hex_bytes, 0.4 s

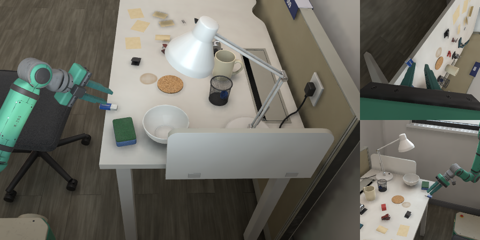R -207 843 853, 58 70 41, 52 -71 48, 30. Camera 895, 4 74 67, 100 -6 0

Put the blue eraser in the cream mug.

8F774273755C616904C34
